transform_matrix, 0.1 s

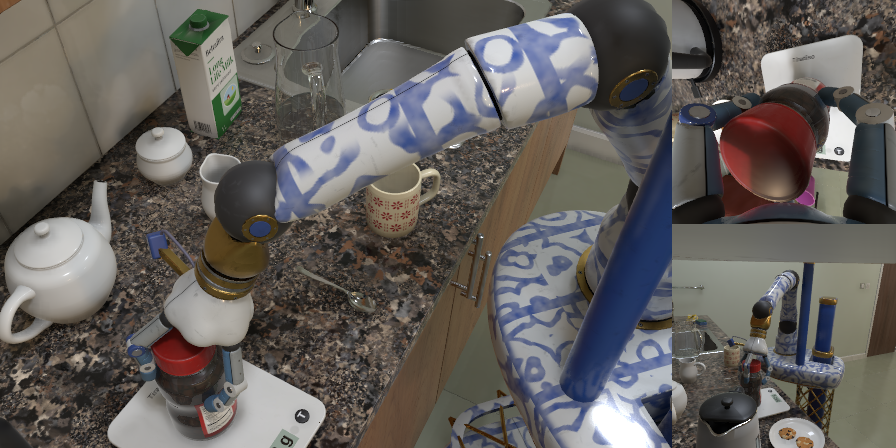R 31 613 122, -2 42 -91, 4 -91 -42, 72, tips 0 -36 145, 42 24 146, -41 24 146. Camera -405 550 796, 65 -17 -74, -27 -96 -2
matrix: 0.999 0.044 -0.015 0.031 0.046 -0.906 0.422 0.613 0.004 -0.422 -0.907 0.122; gripper: 0.072; thumb: 0.000 -0.036 0.145; index: 0.042 0.024 0.146; middle: -0.041 0.024 0.146

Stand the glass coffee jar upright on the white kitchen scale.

matrix: 0.999 0.045 -0.014 0.031 0.047 -0.906 0.421 0.613 0.006 -0.421 -0.907 0.121; gripper: 0.059; thumb: 0.000 -0.033 0.144; index: 0.036 0.021 0.145; middle: -0.035 0.021 0.146
